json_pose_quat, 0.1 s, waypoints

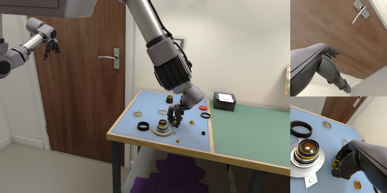R 311 -418 15, 0 0 -100, 76 64 0, 34, tips 15 20 124, 23 70 126, 5 69 126, -11 40 66, -27 38 59. L 419 353 271, 17 30 -94, -98 -2 -18, 96, tips 15 12 123, 26 -105 124, 5 -106 125, -16 -106 122, -40 -102 103. Base. Camera -592 -474 544, 89 21 -40, 25 -97 5
{"right": {"position": [0.311, -0.418, 0.015], "rotation": [0.002, 0.422, 0.907, 0.000], "gripper": 0.034, "thumb": [0.015, 0.020, 0.124], "index": [0.023, 0.070, 0.126], "middle": [0.005, 0.069, 0.126], "ring": [-0.011, 0.040, 0.066], "little": [-0.027, 0.038, 0.059]}, "left": {"position": [0.419, 0.353, 0.271], "rotation": [0.168, -0.712, 0.680, 0.043], "gripper": 0.096, "thumb": [0.015, 0.012, 0.123], "index": [0.026, -0.105, 0.124], "middle": [0.005, -0.106, 0.125], "ring": [-0.016, -0.106, 0.122], "little": [-0.040, -0.102, 0.103]}, "base": [0.000, 0.000, 0.000]}

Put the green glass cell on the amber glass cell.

{"right": {"rotation": [0.002, 0.426, 0.905, -0.001], "gripper": 0.025, "thumb": [0.015, 0.025, 0.124], "index": [0.022, 0.064, 0.126], "middle": [0.005, 0.063, 0.126], "ring": [-0.012, 0.040, 0.066], "little": [-0.027, 0.038, 0.060]}, "left": {"position": [0.419, 0.353, 0.270]}, "base": [0.000, -0.001, 0.000]}
